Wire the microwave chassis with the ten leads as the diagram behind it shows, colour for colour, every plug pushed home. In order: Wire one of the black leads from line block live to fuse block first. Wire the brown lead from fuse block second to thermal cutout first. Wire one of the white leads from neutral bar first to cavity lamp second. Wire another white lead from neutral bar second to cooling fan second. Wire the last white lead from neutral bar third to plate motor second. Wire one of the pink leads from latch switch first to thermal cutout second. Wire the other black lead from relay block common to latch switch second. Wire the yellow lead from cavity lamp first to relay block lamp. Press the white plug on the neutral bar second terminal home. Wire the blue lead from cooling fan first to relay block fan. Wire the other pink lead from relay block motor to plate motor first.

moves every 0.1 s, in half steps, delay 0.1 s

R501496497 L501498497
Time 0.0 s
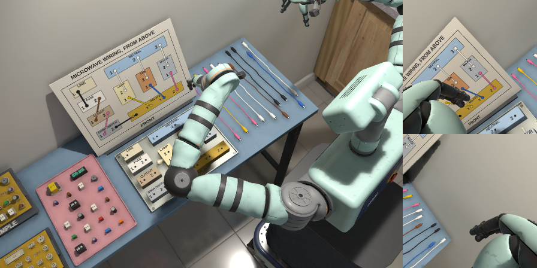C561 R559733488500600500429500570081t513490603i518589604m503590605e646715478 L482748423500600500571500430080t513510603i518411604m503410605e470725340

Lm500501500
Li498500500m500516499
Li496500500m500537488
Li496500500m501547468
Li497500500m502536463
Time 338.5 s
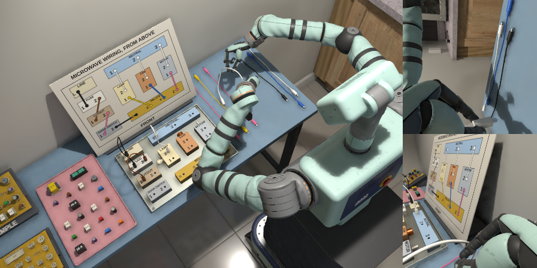C561 R505782474478569431406503534000t513531605i514545606m506536562e608753476 L516783456459574554424506435001t513471604i514452606m506462553e482790368

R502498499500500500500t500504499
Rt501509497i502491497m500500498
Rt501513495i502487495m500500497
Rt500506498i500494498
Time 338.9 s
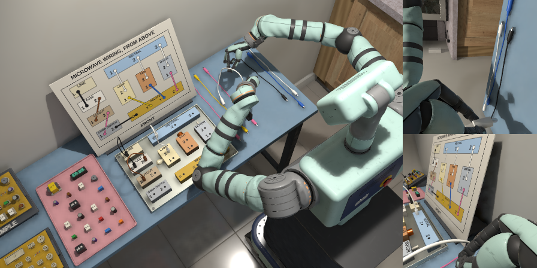C561 R505782474478569431406503534000t513535604i515543605m506536562e608753476 L516783456459574554425506435001t513471604i514452606m506462553e482790368

R509502504t501502499i500497499 L501480497
R521510513t500495500i499505500m500500501 L501458497
R520520519503504501500t500489500i498513501m500500502 L502448499
R506528519506506499500t500489500i498517501 L502450499
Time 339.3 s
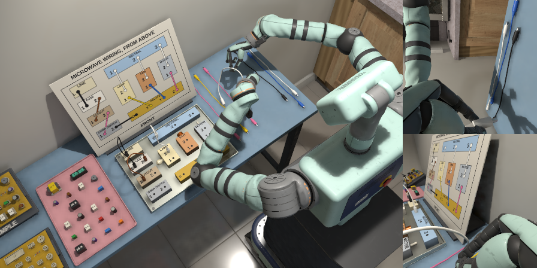C561 R508784476477569432406503534000t512532604i515543606m506536560e610755477 L516777456459574554425506435001t513471604i514452606m506462553e481787370

R495534516508508498500m500500502 L502454499
R489536513511510499500i499506498 L501456497
R484538512512510500500i500500498 L501458497
R480540514512510500500 L501460497e498478517
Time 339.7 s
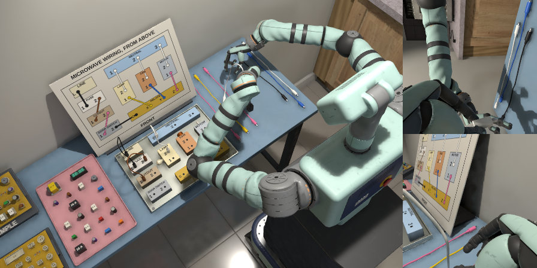C561 R506793480474574438409502540012t512523604i513557606m506536563e610757476 L516768456459574554425506435001t513471604i514452606m506462553e478779374

R487528510509508500500 L501470497
R497510502
hold
R501496497
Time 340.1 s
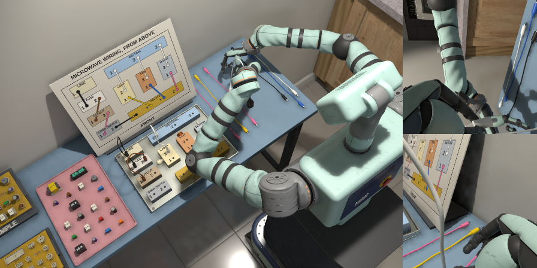C561 R503798482471576442410500544011t512522604i513556605m506536563e607760475 L516763456459574554425506435001t513471604i514452606m506462553e478776377

R501496497
hold
hold
hold
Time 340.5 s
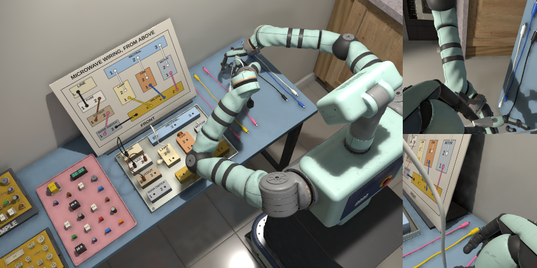C561 R503798482471577442410500544011t512522604i513556605m506536563e607760475 L516763456459574554425506435001t513471604i514452606m506462553e478776377

R501498497
hold
hold
R504496500 L501480497
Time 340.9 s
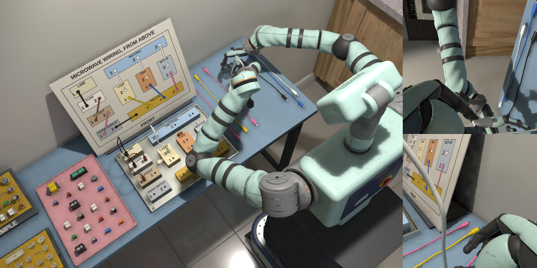C561 R503799482471577442410500544011t512522604i513556605m506536563e607760475 L516763456459574554425506435001t513471604i514452606m506462553e478776377

R508496502 L501462497
R509496504 L502456499
R509496504 L503458498
R509496504 L503458498
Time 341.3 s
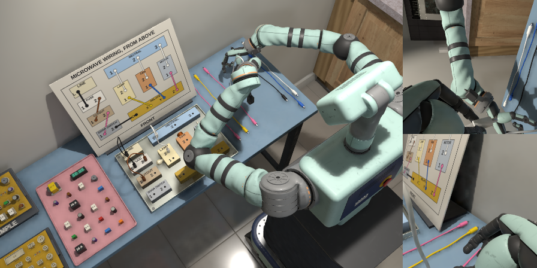C561 R504798483471577442410500544011t512522604i513556605m506536563e608760475 L516756456459574554425506435001t513471604i514452606m506462553e476770379

R508498502 L501462497
R506498499 L501476497
L501490497
hold
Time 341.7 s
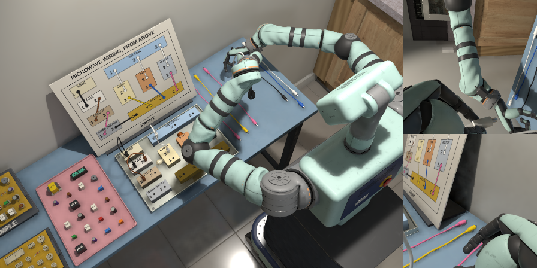C561 R506799484471577442410500544011t512522604i513556605m506536563e609760475 L517750456459574554425506435001t513471604i514452606m506462553e475764381

hold
hold
hold
hold
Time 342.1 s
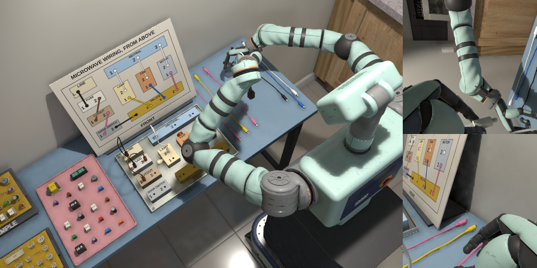C561 R506799484471577442410500544011t512522604i513556605m506536563e609760475 L516750456459574554425506435001t513471604i514452606m506462553e475764381

hold
hold
hold
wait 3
R510508481494500497500
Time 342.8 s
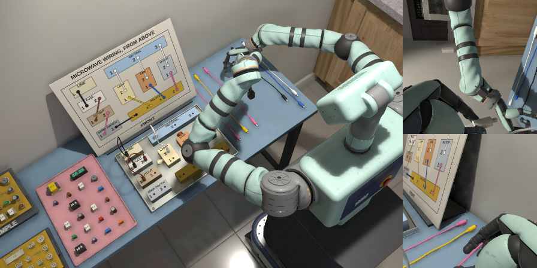C561 R506799484471577442410500544011t512522604i513556605m506536563e609760475 L516750456459574554425506435001t513471604i514452606m506462553e475764381

R516518463484500493500
R516520459483500494500
R512518461485500494500
R508516466488500495500e502504499
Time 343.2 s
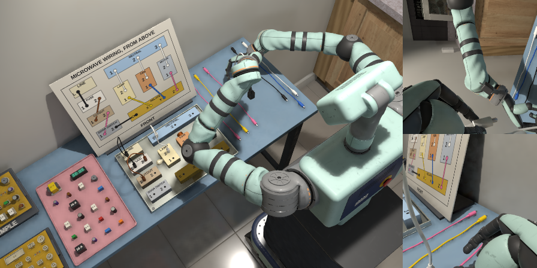C561 R508803477474571435411508544011t512522604i513556605m506536563e611762476 L516750456459574554425506435001t513471604i514452606m506462553e475764381

R506512469491500496500e499504498
R504508470491500496500e498508497
R501506474494500497500
R499504478
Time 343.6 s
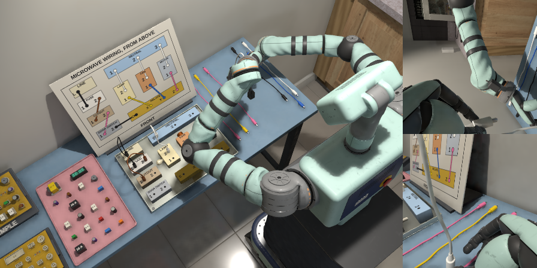C561 R509806470476567430411514544011t512522604i513556605m506536563e612763476 L516750456459574554425506435001t513471604i514452606m506462553e475764381

R496500481
R496498489
hold
hold
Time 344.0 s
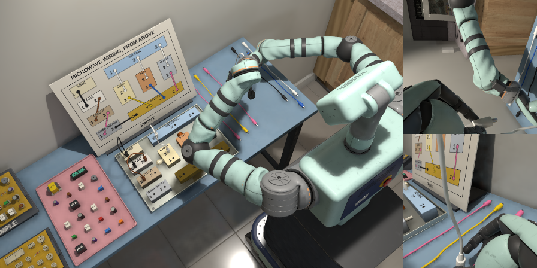C561 R508807467477567429411515543011t512522604i513556605m506536563e611763475 L516750456459574554425506435001t513471604i514452606m506462553e475764381

hold
R504498495
R508500493
hold
hold
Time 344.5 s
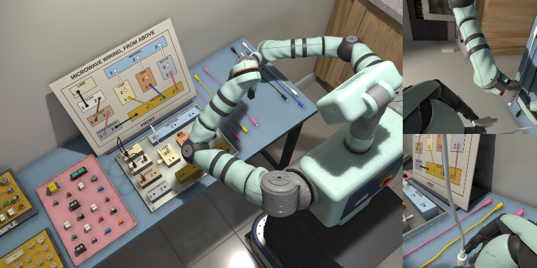C561 R509807467477567430411514543011t512522604i513556605m506536563e612763476 L516750456459574554425506435001t513471604i514452606m506462553e475764381

hold
hold
R501498497
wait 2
Rt500503500i499499500
R501496497t500505500i500497500
Rt500505500
Rt500505500i500496500
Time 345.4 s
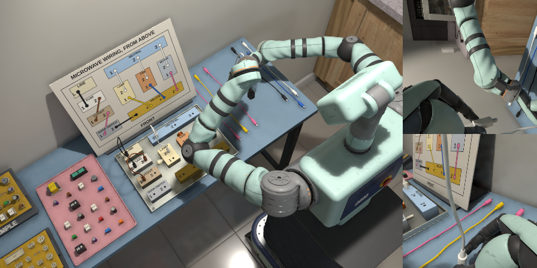C561 R509807467477567429411515543007t513525604i513554605m506536563e612763475 L516750456459574554425506435001t513471604i514452606m506462553e475764381

Rt500504500i500496500
Rt500504500i500496500
Rt500504500i500496500
Rt500503499i500497499m500500499
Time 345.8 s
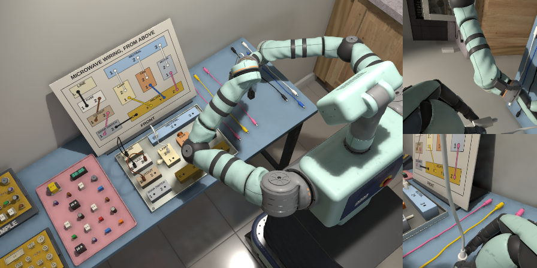C561 R509807467477567429411515543002t513529605i513551605m506536563e612763475 L516750456459574554425506435001t513471604i514452606m506462553e475764381

Rt501507497i501493497m500500498
Rt501510496i502490496m500500497
hold
Rt501510497m500500497
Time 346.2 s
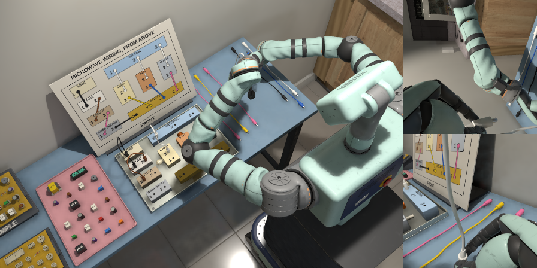C561 R509807467477567429411515543001t513530604i513550605m506537560e612763475 L516750456459574554425506435001t513471604i514452606m506462553e475764381

hold
Rm500500497
hold
R502494499 L501500497
R499478503504498502500t501511496i501490496m500500497 L501522497t501488496i502511496e509528495
R495460507509494504500 L502544499e512548489
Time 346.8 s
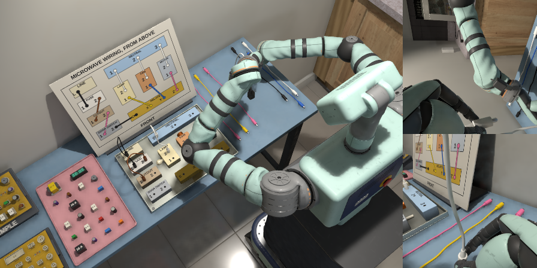C561 R509807467477567429411515543000t513530604i514550605m506537557e612763476 L516751456459574554425506435001t513471604i514452606m506462553e475764380

R492452509509494504500 L502554499e511552482
R492452509509494504500m500501498 L501554497e510550481
R494452510512494505500 L501554497
R494454510511494503500 L502554496
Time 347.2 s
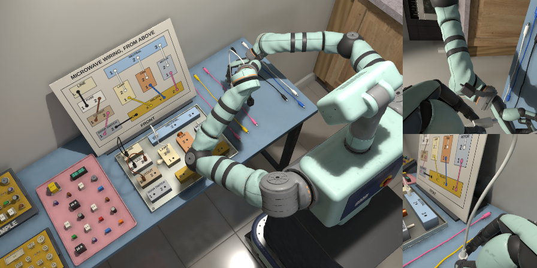C561 R507798470477571433409509540000t513530604i513550605m506537554e611759476 L516762456459574554425506435001t513471604i514452606m506462553e478775377

R494452510509494504500 L503554498
R494452510509494504500 L502554499
R494452510510494506500 L501556497
R493456508509494504500 L501552497e518542476
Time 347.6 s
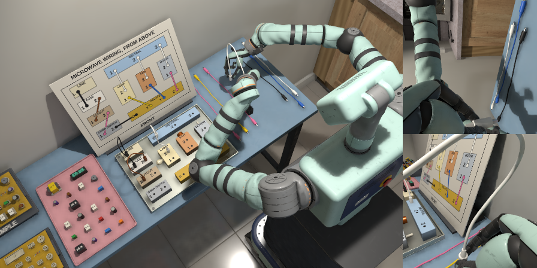C561 R506788473478575438407503536001t513531604i513550605m506538553e609754477 L517775456459574554425506435001t513471604i514452606m506462553e480784372

R498472504 L501528497
R500490500503500501500 L501506497
hold
hold
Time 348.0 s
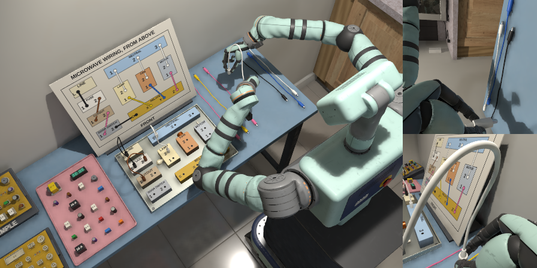C561 R504783474478578441406500534001t513531604i513550605m506538553e608751477 L516783456459574554424506435001t513471604i514452606m506462553e482790368

hold
B500507500
B499518500
B498529501
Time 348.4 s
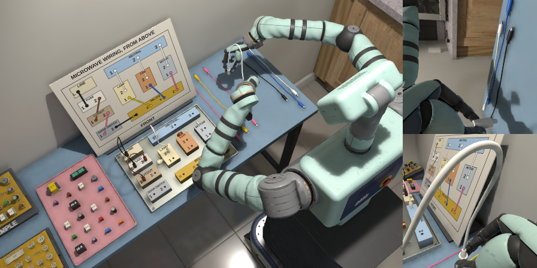C561 R504783474478577441406500534001t513531604i513550605m506538553e607751476 L516783456459574554425506435001t513471604i514452606m506462553e481790367

B497541501
B497550501
B497557501
B496561501
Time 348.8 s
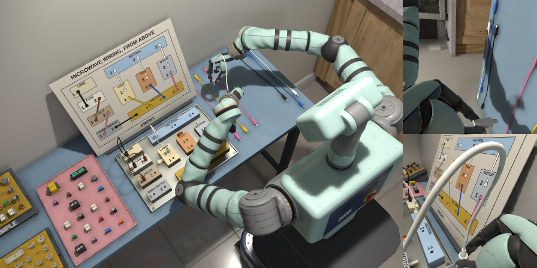C561 R487783460479578441406500534001t513531604i513550605m506538553e593751465 L499782442459574554425506434001t513471604i514452606m506462553e468790356

B496562501
B496561501
R503496498 B497557501
B497551502
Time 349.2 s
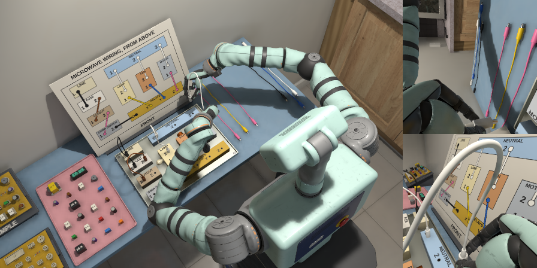C561 R466783443479578441406500534001t513531604i513550605m506538553e572751448 L478783425459574554425506434001t513471604i514452606m506462553e447790339

B497543501
B498533501
B499521501
hold
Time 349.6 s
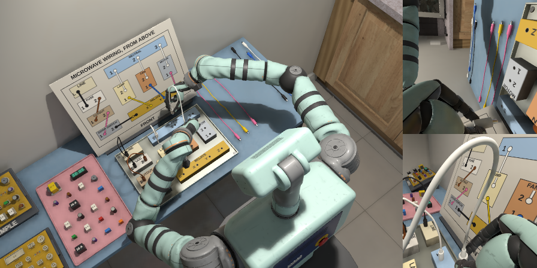C561 R451783431479578441406500533001t513531604i513550605m506538553e557751436 L463783413459574554425507434001t513471604i514452606m506462553e432790327

hold
hold
hold
hold
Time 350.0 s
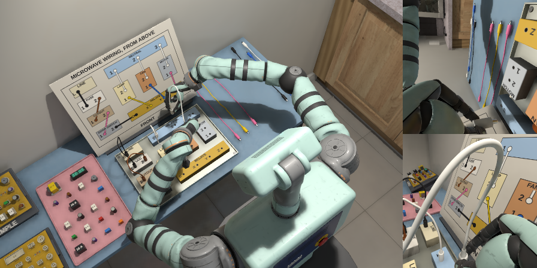C561 R452783432479577440406500533001t513531604i513550605m506538553e555751435 L464783414459574553425506434001t513471604i514452606m506462553e430790325

hold
hold
hold
hold
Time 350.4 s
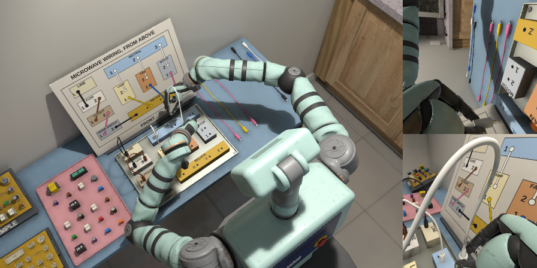C561 R451783431479578441406500533001t513531604i513550605m506538553e555751435 L463783413459574554425506434001t513471604i514452606m506462553e430790325

R504526500 L502526503
R504556500 L500554504501500497500
R503560498501500502500 L500560504t502488496
R503554498 L500552504501500497500
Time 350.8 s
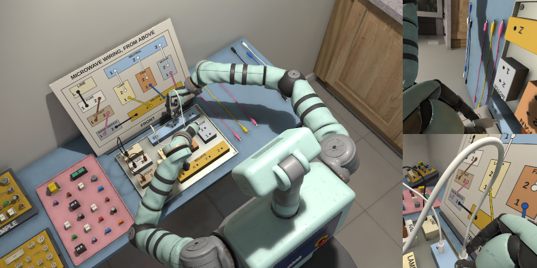C561 R452791432479578441406500533001t513531604i513550605m506538553e555755434 L463791414460574554425507434001t513471604i514452606m506462553e432793323

R504544500 L503542501501500497500
R502532499 L502534499
R502516499 L502518499
hold
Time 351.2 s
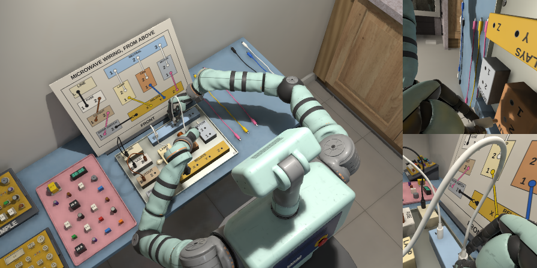C561 R452800432478578441406499533001t513531604i513550605m506538553e555761433 L463800415461575554425508434001t514471604i514452606m506462553e434798318

hold
hold
R501500497 L500500496
R500504496 L499504494502500499500
R500504496 L500504496
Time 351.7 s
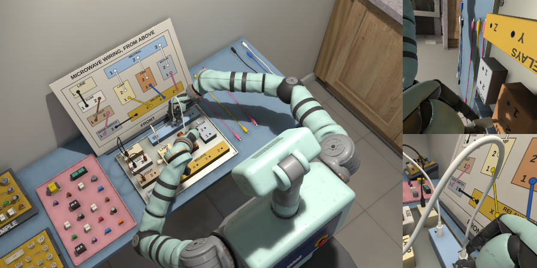C561 R452801432478578441406499533001t513531604i513550605m506538553e555762433 L463801415461575554425508434001t514471604i514452606m506462553e435799318

R501504497 L501504497
R501504497 L502504499
R501502497 L502504499
R502504499 L501504497
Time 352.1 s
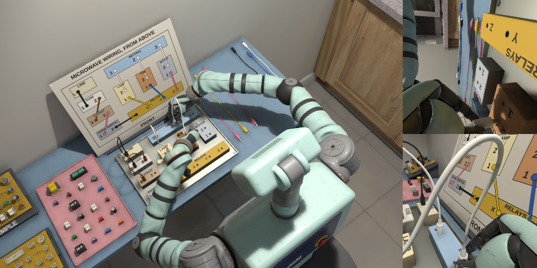C561 R452803432478578441406499533001t513531604i513550605m506538553e554763432 L463802415461574554425509434001t514471604i514452606m506462553e435800316

R502504499 L501504497
R503506498 L499504498
R502506499 L499506498
R502506499
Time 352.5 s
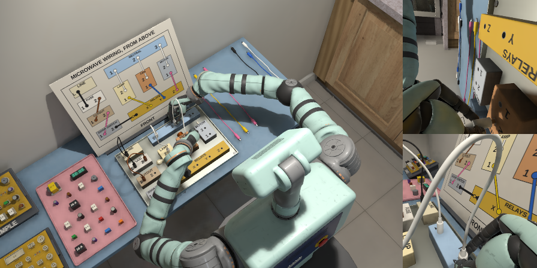C561 R452803432478578441406499533000t513531604i513550605m506538553e554764432 L463803414461574555425509434001t513470604i514452606m506462553e435800316

hold
R502504499502500499500
hold
hold
